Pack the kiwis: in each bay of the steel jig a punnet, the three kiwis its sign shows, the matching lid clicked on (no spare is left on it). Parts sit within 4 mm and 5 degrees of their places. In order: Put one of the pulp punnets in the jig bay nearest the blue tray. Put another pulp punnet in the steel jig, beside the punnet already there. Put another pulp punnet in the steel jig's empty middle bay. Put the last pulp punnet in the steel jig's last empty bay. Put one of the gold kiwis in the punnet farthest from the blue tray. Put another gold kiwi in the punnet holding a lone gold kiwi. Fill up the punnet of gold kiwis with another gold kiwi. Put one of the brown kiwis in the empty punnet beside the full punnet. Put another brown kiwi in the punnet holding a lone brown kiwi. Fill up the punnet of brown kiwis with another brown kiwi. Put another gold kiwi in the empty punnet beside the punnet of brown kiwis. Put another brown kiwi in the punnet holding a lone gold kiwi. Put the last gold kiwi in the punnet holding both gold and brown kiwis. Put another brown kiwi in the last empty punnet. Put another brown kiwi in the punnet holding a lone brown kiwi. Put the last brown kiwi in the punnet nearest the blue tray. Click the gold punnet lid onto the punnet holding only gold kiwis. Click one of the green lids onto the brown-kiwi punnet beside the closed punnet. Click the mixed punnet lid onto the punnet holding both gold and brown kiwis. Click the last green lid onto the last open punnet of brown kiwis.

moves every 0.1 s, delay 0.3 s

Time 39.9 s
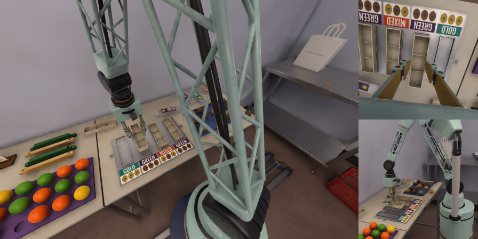C546 R442638353499600502413500451052e489453311 E470546

hold
hold
hold
R500504500
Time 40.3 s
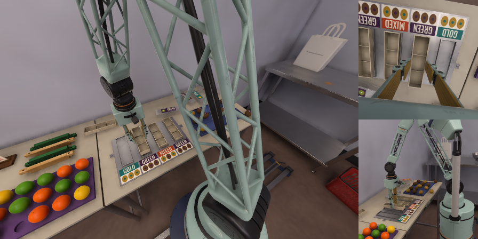C546 R444643351500600500413500451052e487455313 E470546

R500509500
R500511500
R500510500
R500507500
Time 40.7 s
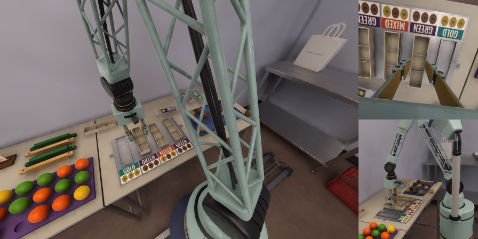C546 R444643351500600500413500451052e486455313 E470546

R500505500500500500514
hold
hold
hold
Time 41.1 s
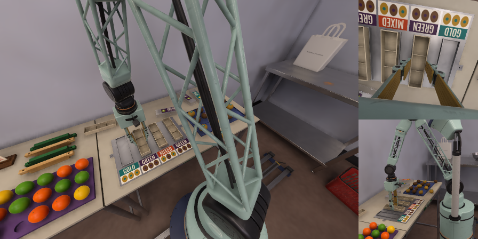C546 R444648351500600500413500451052e483457316 E470546

hold
hold
R500490500
R498480501500499500500
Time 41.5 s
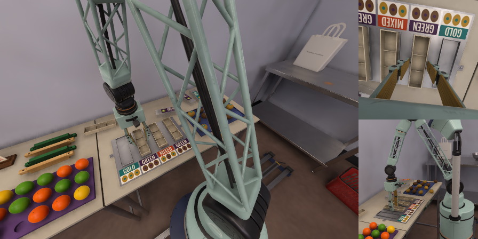C546 R444648351500600500413500451066e483458316 E470546

R490472504500494500500
R478472509500488500500
R472479511500484500500
R469488512500482500500
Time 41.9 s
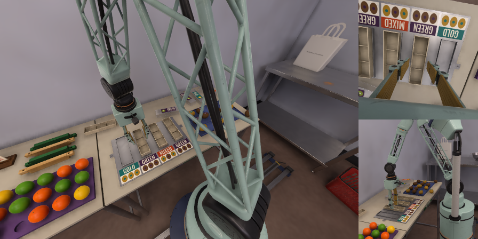C546 R443642351500600500414500449066e485455314 E470546

R467495513499482500500
R468497513500482500500
R468498513500482501500
R468499512500482501500
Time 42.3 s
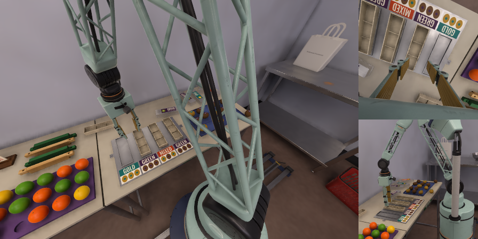C546 R431634356500600500429500430066e486454311 E470546

R469500512500482501500
R468500512501482502500
R468500513501483502500
R468501513500483501500
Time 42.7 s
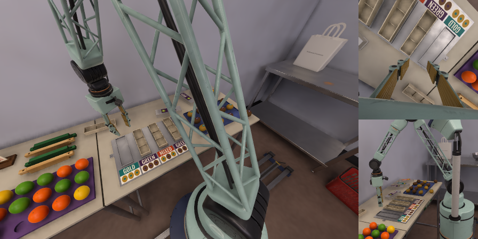C546 R418633361501600499448500415066e478459314 E470546

R468501513500482501500
R468500513501482502500
R469500512501483502500
R469500513501483501500
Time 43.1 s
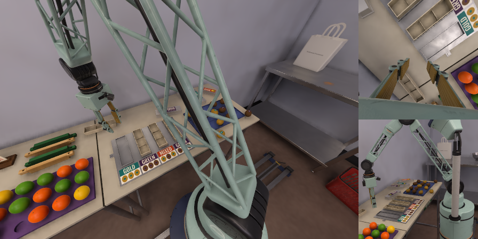C546 R404633367501600499473500404066e470464318 E470546

R468501513501482501500
R468501512500482502500
R469502512500483502500
R470504513501483501500
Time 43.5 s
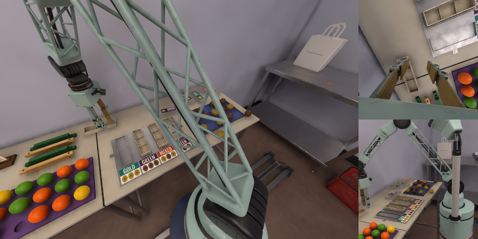C546 R389633373501600500504499400066e461470322 E470546

R472507511501484501500
R476509510501487502500
R484510507501491502500
R492510503501495502500
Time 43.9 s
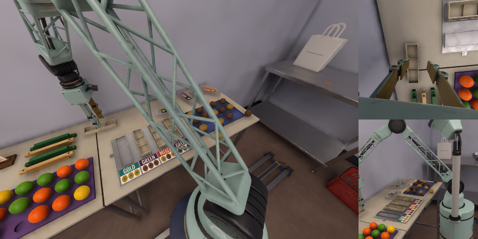C546 R375634379501600499531499405066e453478326 E470546

R497508501
R499503500
hold
R500500500500500500500
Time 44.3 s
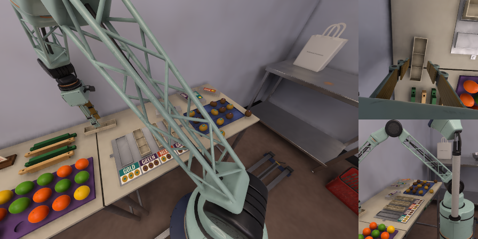C546 R369639381501600500543499409066e447484328 E470546

hold
hold
R501507500
R501514500
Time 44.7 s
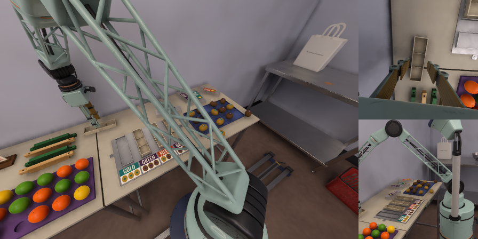C546 R368639381500600500542500409066e447484328 E470546

R500520501
R500520500
R500516500
R500509500
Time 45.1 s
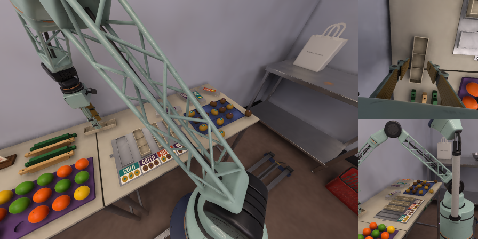C546 R369643381500600500542500409066e446485329 E470546

R500504500
hold
hold
R500500500500500500484
